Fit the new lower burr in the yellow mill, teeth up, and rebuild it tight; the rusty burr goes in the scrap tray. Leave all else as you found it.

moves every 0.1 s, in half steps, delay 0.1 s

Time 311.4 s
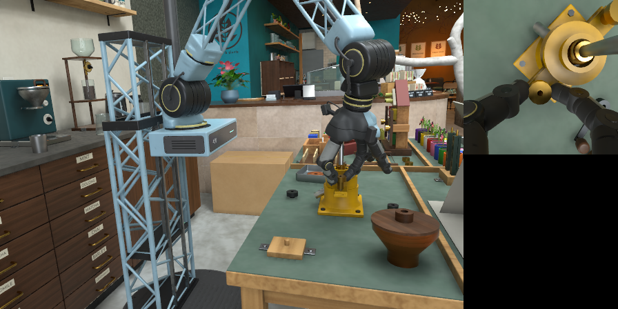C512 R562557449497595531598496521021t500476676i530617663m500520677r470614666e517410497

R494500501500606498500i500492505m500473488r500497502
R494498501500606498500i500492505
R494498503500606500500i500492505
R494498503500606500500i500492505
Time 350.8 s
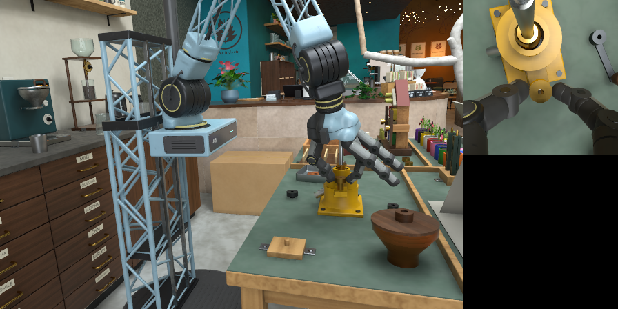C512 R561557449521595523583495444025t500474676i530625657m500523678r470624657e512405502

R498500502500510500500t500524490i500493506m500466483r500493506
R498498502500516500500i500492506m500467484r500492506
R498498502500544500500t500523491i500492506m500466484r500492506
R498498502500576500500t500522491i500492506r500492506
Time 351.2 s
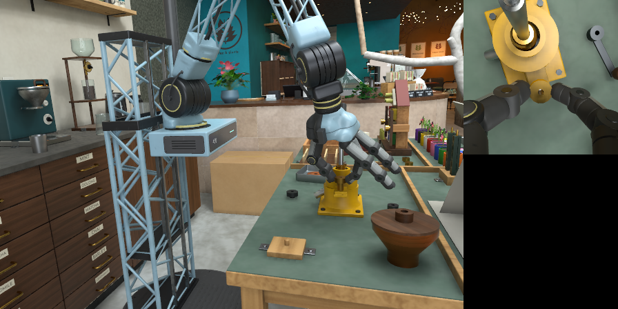C512 R561558449524595521576496435020t500477675i530616664m500521677r470616664e511404504

R497498505500590500500i500492505r500492505e492478547
R497498505500586500500i500492505r500492505
R498498502500556500500i500492505r500492505
R502498502i500492505r500492505
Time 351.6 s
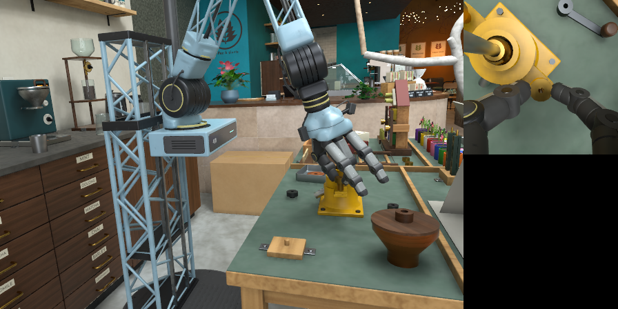C512 R560558450531595504525496403020t500477675i530607670m500521677r470607670e509400512

Ri500492505r500492504
hold
Rt500516494i500497501m500474489r500498501
Rt500506498i500502499m500491497r500502499
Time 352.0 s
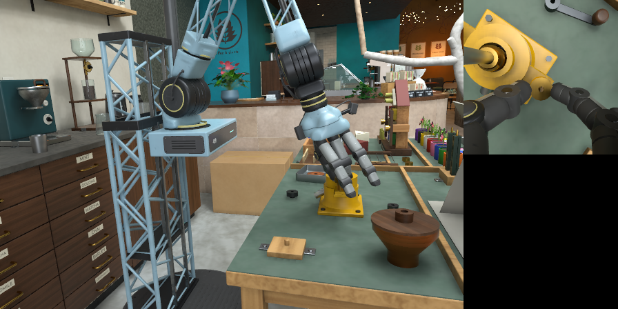C512 R560558450531595503521496402020t500477675i530598675m500521678r470598675e509400512

Rt500499500i500504498m500500501r500504498
Rm500501500r500503499
Rt500499500
R504500501t500499500m500500499
R504496501t500497500m500502499
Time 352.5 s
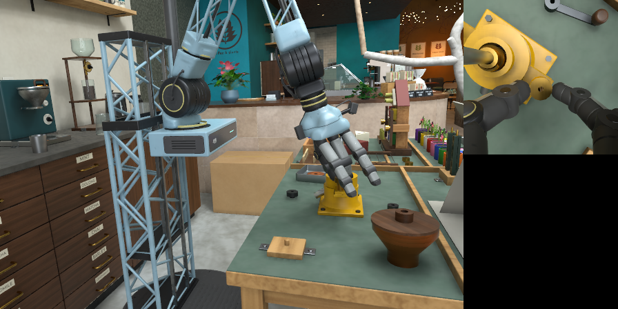C512 R560557450531595503521496402024t500476675i530602674m500523678r470602673e509400512

R504480501t500492501i500508495m500507500r500507495
R502462500t500491501i500514491m500508500r500513491
R501452496t500495501i500517488m500505501r500515490
R502456488i500513490m500501500r500514490
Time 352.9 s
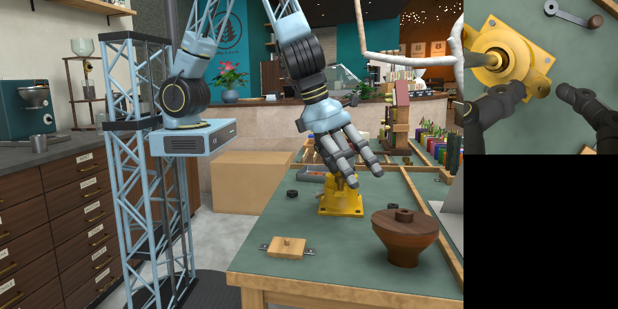C512 R561552450531595503521496402037t500469676i530611668m500529678r470610668e507398514

R506472473i500510492r500511492
R509488464i500506495r500507494
R509496475i500504497
Rr500502498
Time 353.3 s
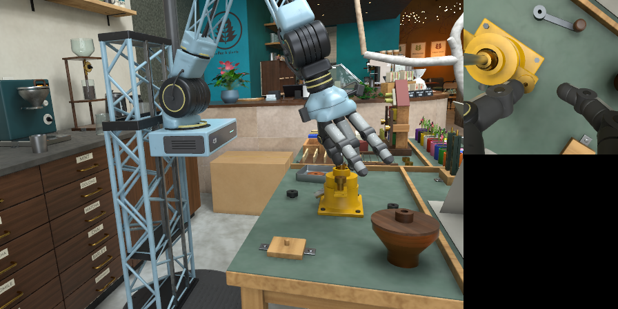C512 R562547444531595503522496402038t500468676i530624658m500530678r470623658e507398515

Ri500501499
R498500500
hold
R500500500t500492503i500496504m500509503
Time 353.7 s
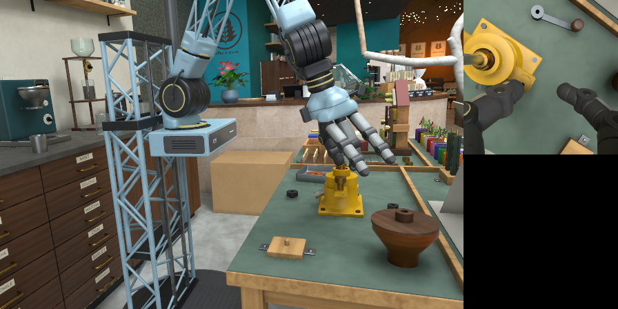C512 R562547444531595503522496402038t500468676i530624657m500530678r470624657e507398515

Rt500472506i500485511m500528505
Rt500453503i500474517m500545503
Rt500449497i500471516m500546498
Rt500463495i500480511m500534495
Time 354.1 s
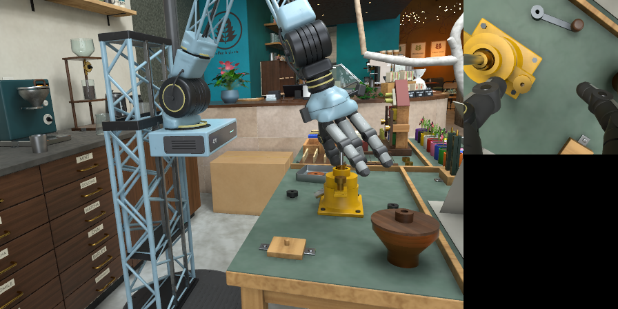C512 R562547444531595503522496402119t500429681i530601673m500571683r470624657e507398515

Rt500479495m500519495
Ri500496502
Rt500496498m500504499
R501500496498498500500t500499499i500497500m500498500
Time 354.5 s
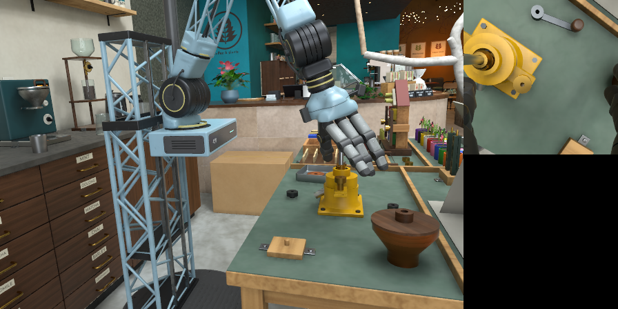C512 R562547444531595503522496402152t500409677i530591678m500589678r470624657e507398515

R507502475498482502500t500503499i500495500m500494500
R512502454499460506500t500507499i500492500m500490500
R516504437499442508500t500510500i500491500m500490500
R517502435497432508500t500510500i500491500m500496500
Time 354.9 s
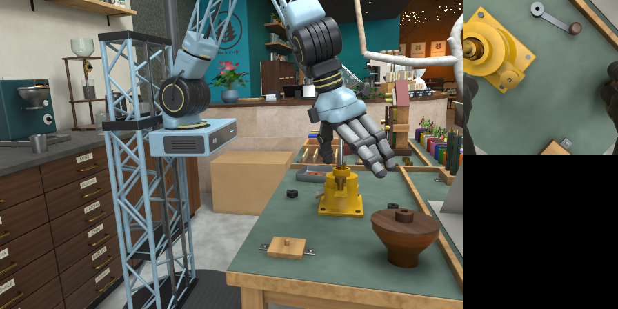C512 R564547437527596508541496409144t500414676i530583679m500582678r470624657e510401511

R518500439495428509500t500502500i500496500m500496500
R517498445493426509500t500500499i500497500e536540457
R515498449493426507500t500500499
R515498451491428507500t500503500
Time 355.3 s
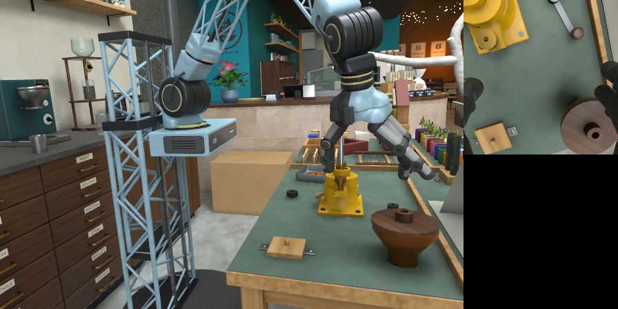C512 R568547424513598516586497449133t500419676i530576679m500576678r470624657e519411497

R513500452491428505500i500499500m500498500
R514500454490428503500t500510502i500492501m500491501r500495504
R513498452488428502500t500501500i500501500m500500499r500501500
R513498452488428502500t500508501i500495501m500495501r500497502
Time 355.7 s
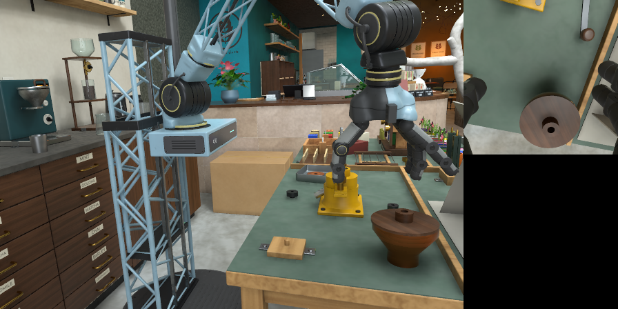C512 R570547414503599514600498494123t500424677i530572679m500571679r470622659e521416491

R514500454490428499500t500497499i500503499m500505499r500503498
R513504452490426497500i500502499e503518475
R512506444489426495500
R516508443489428495500
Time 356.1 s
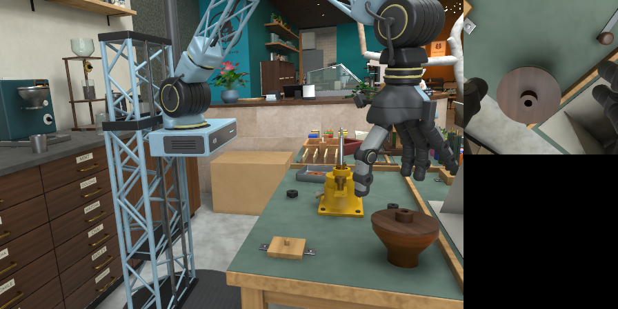C512 R573547402498600506584499554128t500423676i530575678m500575678r470625657e522421484

R513522448491438495500
R510530458493450495500
R505522479495472497500
R501508492
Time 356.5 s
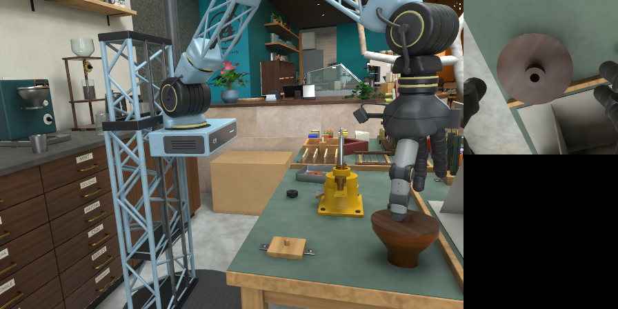C512 R576552393500600501559499580129t500423676i530575678m500575678r470624657e520426477

hold
hold
R500516500500500500500
R498532500
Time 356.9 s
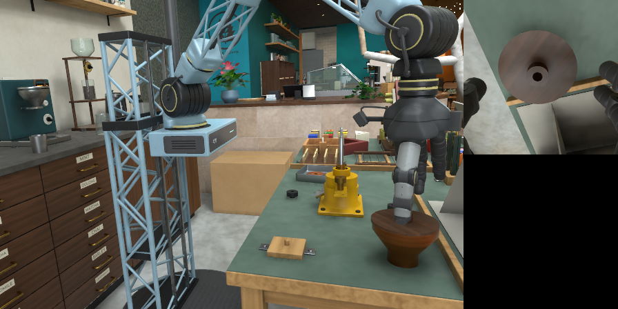C512 R575553393500600500559500580129t500423676i530575678m500575678r470624657e520426477

R498546498
R498548500
R500540502
R500528500
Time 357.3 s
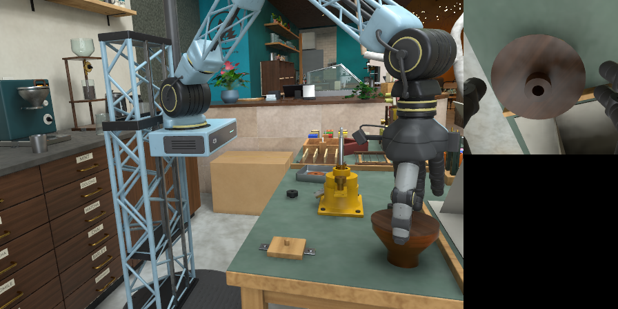C512 R575562393500600501559500581129t500423676i530575678m500575678r470624657e522429474

R500514500
hold
hold
hold
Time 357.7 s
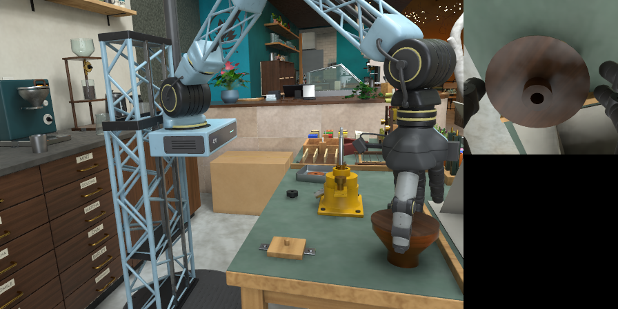C512 R575565393500600500559500581129t500423676i530575678m500575678r470624657e523431473

Rt500503500i500499500m500497500
Rt500507500i500495500m500494500
Rt500510500i500492500m500491500
Rt500510500i500489500m500489500
Rt500508500i500489500m500489500
Rt500501500i500495500m500494500
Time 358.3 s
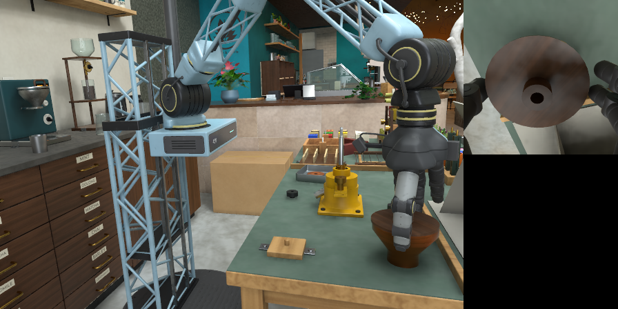C512 R575564393500600500559500581109t500432676i530566678m500565678r470624657e523431473

R500500500t500492500i500495500m500495500
Rt500498500i500498500
Rt500509501i500492500m500490501r500497502
R498498500t500519501i500487500m500486500r500493506
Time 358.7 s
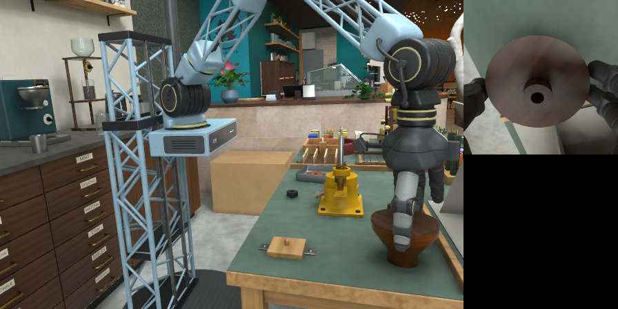C512 R575565393500600500559500581107t500429676i530560678m500560678r470624658e523431473

R498494500t500520501i500486500m500485500r500491508
R500488502t500522500i500484499m500478499r500492506
R499468510500502500500t500523499r500494504
R497448525500506500500r500495504
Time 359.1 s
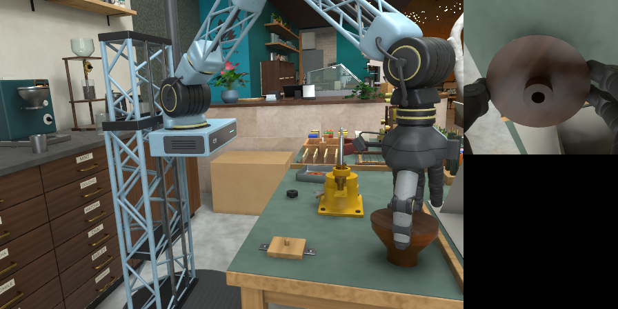C512 R575563393500600500559500580102t500433677i530555678m500558678r470612667e522429474

R494422547500512500500t500520499i500487499m500482499r500494504
R495404567500518500500t500516500i500489499m500484499r500494504e482430575
R493398582500524500500t500512501i500492500m500487500r500496502
R492400588500528502500t500510501i500494500m500489500r500498501
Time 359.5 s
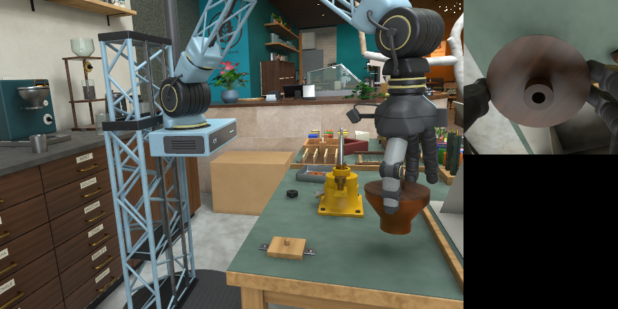C512 R574546404501600500567500574102t500433676i530555678m500558678r470606672e517415489

R490404590500530502500t500508501i500496500m500491500r500498501
R491408594502530502500t500507501i500497500m500492500r500497502
R489412598502530502500r500498501
R490418600502530502500i500498500r500500499
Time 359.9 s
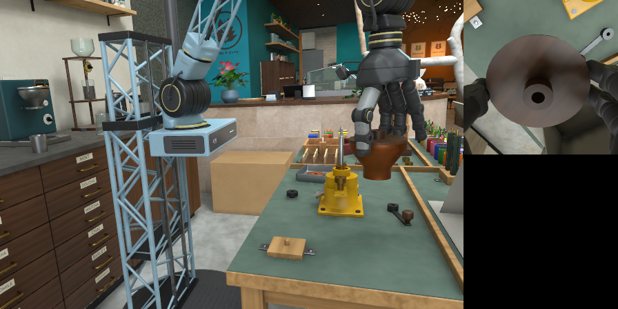C512 R572526424500600500582500558103t500432676i530555678m500558678r470603673e508401507

R490424604502530500500t500509501i500497500m500491500r500501499
R489430611502530500500i500496500m500490500r500498501
R488440615502526502500t500511501i500495500m500489500r500495503
R489456611502522502500i500494500
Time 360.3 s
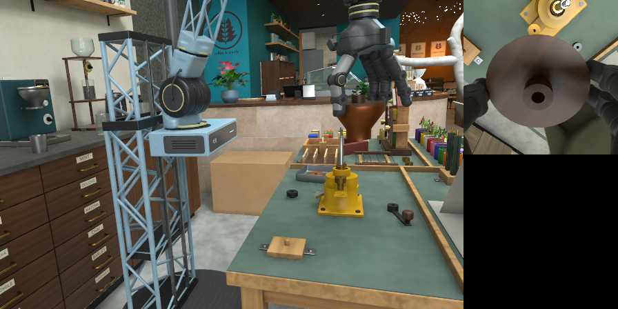C512 R570511446501600499592499538103t500432676i530555678m500558678r470602673e495391524

R492486590502516502500
R492510562502510502500
R496514531
hold
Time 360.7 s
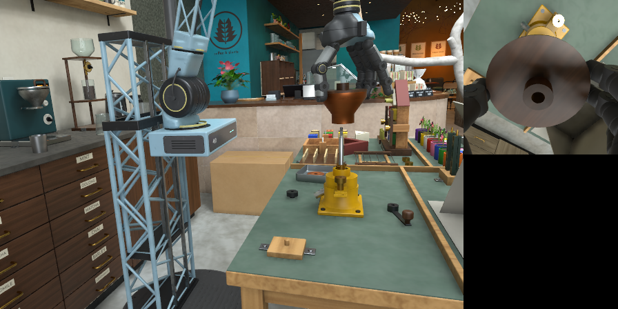C512 R568508462500600499596500529103t500432676i530555678m500558678r470598675e489389530

hold
hold
R502504500
R502514502
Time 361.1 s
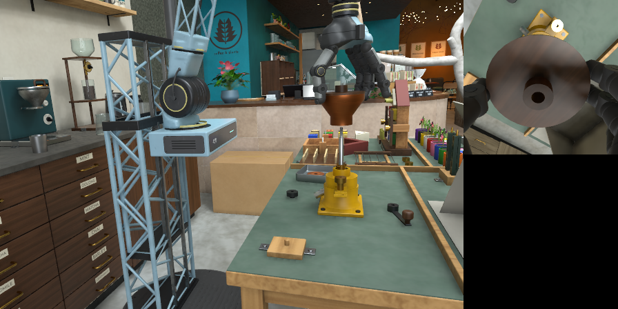C512 R568509463500600500596500529103t500432676i530555678m500558678r470598676e489389530

R502542502
R500568500
R500582500
R500582500
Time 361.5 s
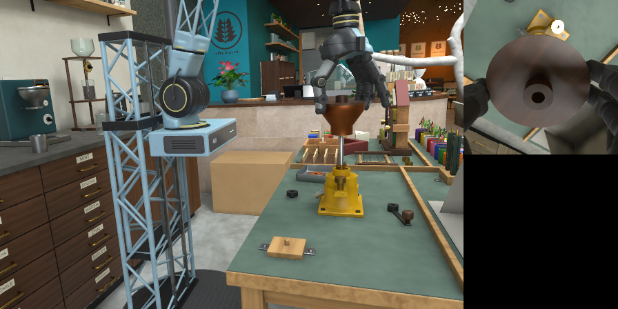C512 R568520463500600500596500529103t500432676i530555678m500558678r470598676e495391527

R498568502
R500554500
R498544500
R498544500
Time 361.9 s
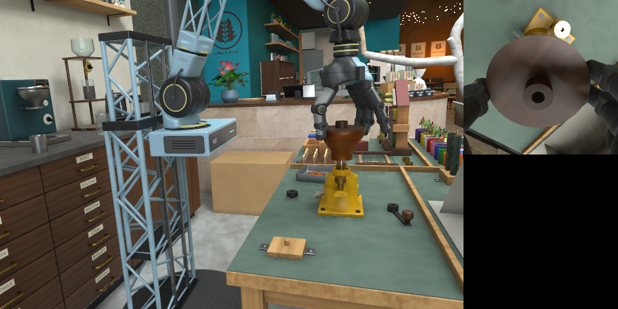C512 R568533464500600501596500529103t500432676i530555678m500558678r470598676e500393524

R500540500
R500534500
R500520500
hold
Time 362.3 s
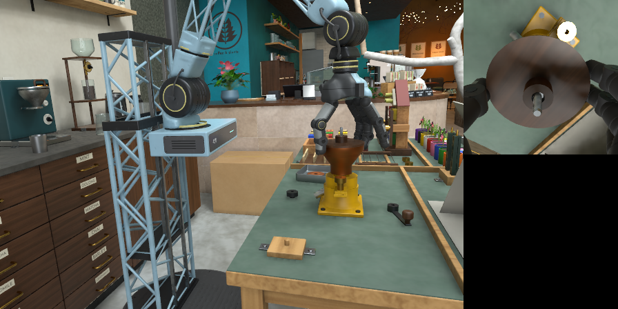C512 R568543464500600500596500529103t500432676i530555678m500558678r470598676e505396521

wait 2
Rt500508501i500496500m500492500
Rt500503500i500499500m500497500
Rt500499500i500501500m500501500
hold
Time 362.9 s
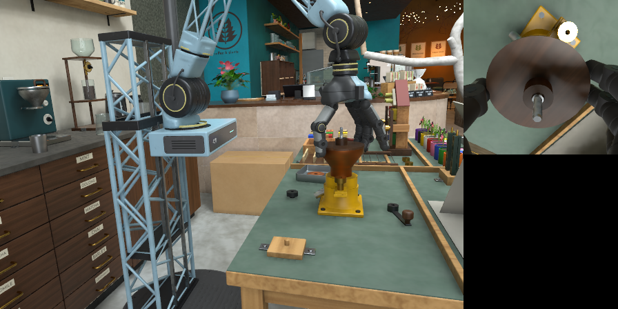C512 R568543464500600500596500529104t500432676i530556678m500559678r470598676e505396521

Rt500499500i500501500m500501500
Rt500499500i500501500m500501500
Rt500497500i500503500m500503500
R500496500t500494500i500509500m500507500r500509495
R500478500t500493500i500513500m500509500r500515491
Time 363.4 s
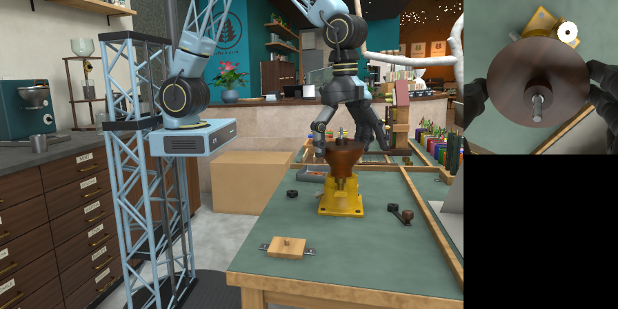C512 R568543464500600500596500529108t500430676i530557678m500561678r470598676e505396521

R502460498500498500500t500492500i500514500m500511500r500516490
R514458488500492500500i500511500m500509500r500514490
R533472475500482500500t500498500r500513490
R555498460500466502500r500510492e541522476
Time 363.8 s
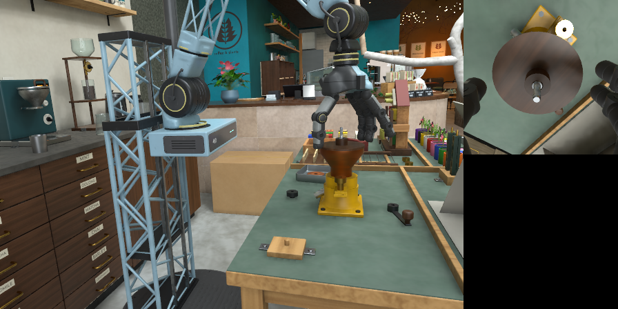C512 R570535462501600500594499533129t500421676i530574679m500574678r470616664e503395522

R566520450500452502500e559536461
R568544448498442500500
R562558451498436500500r500501499
R555568458500434498500
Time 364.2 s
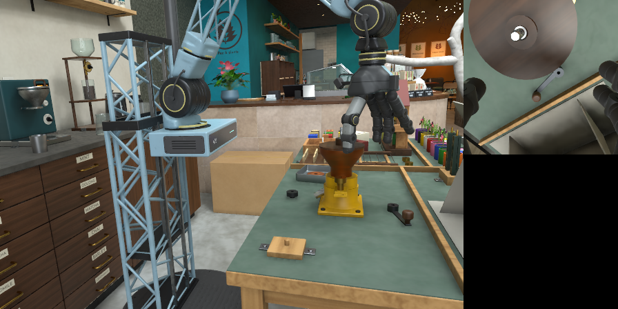C512 R582539453499600500580501560130t500422676i530575679m500575678r470624658e513401515

R551576463500434498500
R544582466498438498500
R539584472498444498500
R528576480498458498500
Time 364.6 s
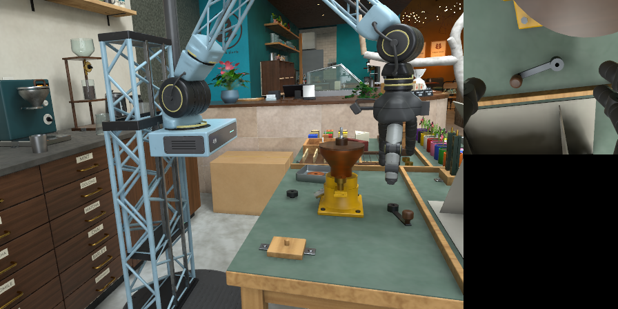C512 R594557444499600500538501592130t500422676i530575679m500575678r470624657e526416498

R516562488500472498500
R507534495500486498500
R502512500
R498500500
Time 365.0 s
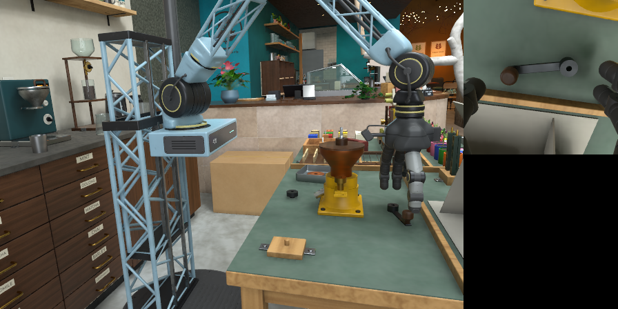C512 R597568442499600500521500598130t500422676i530575679m500575678r470624657e529421493

hold
R498504498t500502500m500499500
R498524498t500505500i500497500m500496500
R498546498t500505500
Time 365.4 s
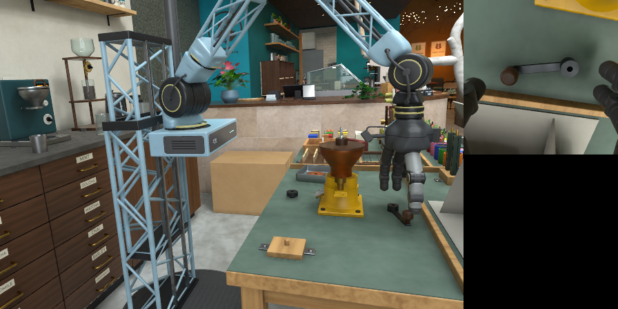C512 R597569442500600499521501598128t500423676i530575679m500574678r470624657e530422492

R498552498i500497500
R498540500t500501500i500499500
R498520502t500507501i500494501m500493501r500497503
R500506500t500501500i500498500m500499500r500500499
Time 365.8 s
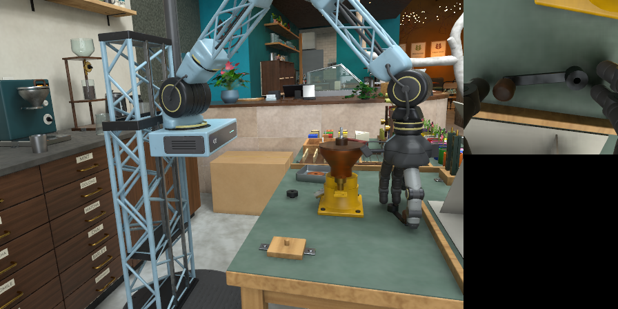C512 R597578442500600500521500598121t500427676i530572678m500571678r470624657e532426490

Rt500504501i500496501m500496501r500499500
Rt500511501i500491501m500491501r500496503
Rt500499499i500500499m500499499r500502499
R502502500t500500499i500498499m500497499
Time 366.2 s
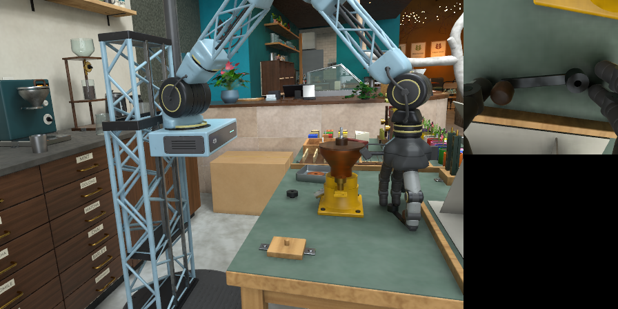C512 R597578442500600500521500598113t500431677i530569679m500568679r470622659e532426489

Rt500494499i500497499m500496499
Ri500492500m500492500
Ri500489500m500494500
Ri500495500m500494500
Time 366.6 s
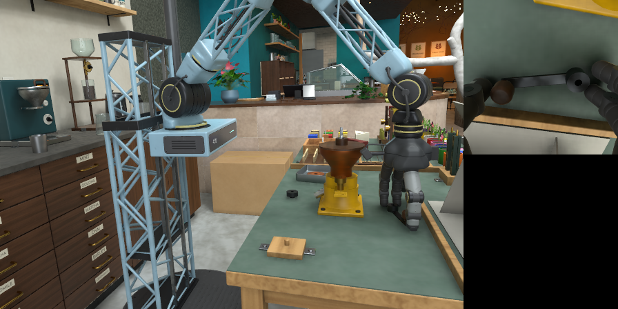C512 R597578442500600500521500598110t500429676i530565678m500563678r470625657e532426489

Ri500495500m500495500
R500500498t500504500i500498500m500498500
R500498498t500509500i500495500m500496500r500498501
R500496500t500514500i500491500m500492500r500494505
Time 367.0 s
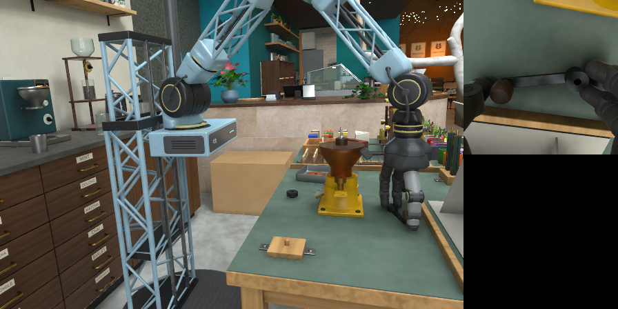C512 R597578441500600500521500598102t500431676i530559678m500557678r470624658e532426489

R500486502t500516500i500489500m500489500r500491507
R500458500500502500500i500490500r500492506e489476522
R498424500500504500500t500514500i500488500m500489500r500495504e476460532
R492390503500508500500r500498501
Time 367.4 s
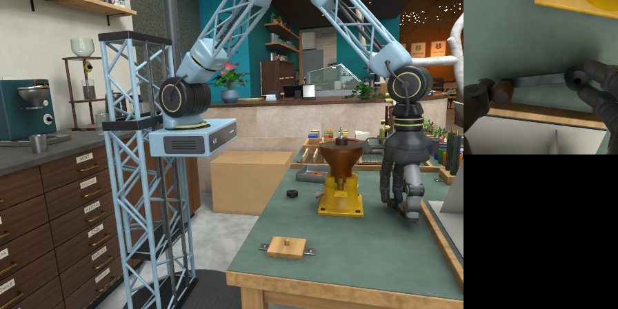C512 R597572441500600500522500598096t500436676i530557678m500555678r470610669e531424491

R485372506500512500500
R475366512500516500500
R462370517500516502500r500502498
R445378524500516502500
